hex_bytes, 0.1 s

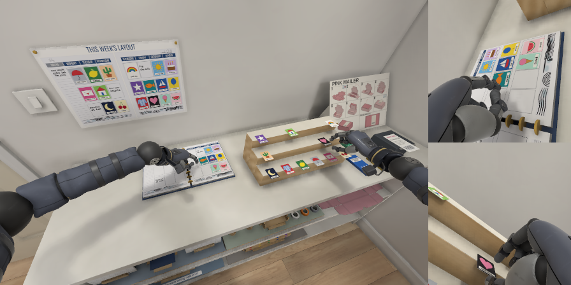R 497 468 513, -20 74 65, -22 -68 70, 10, tips 15 29 125, 15 64 126, 6 44 74, -10 41 66, -22 39 59. L -122 556 441, 2 100 3, -55 4 -83, 0, tips 33 -78 94, 29 -110 121, 6 -41 64, -10 -37 59, -22 -38 54. Base. Head -9 42. Camera 605, 0 67 74, 100 0 0

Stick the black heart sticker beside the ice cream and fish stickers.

80681A85C7CC807807E48800800800800800800800800800800800800800800800800800800800800800FFF800800800800800800800800800800800800800800800800800800800800
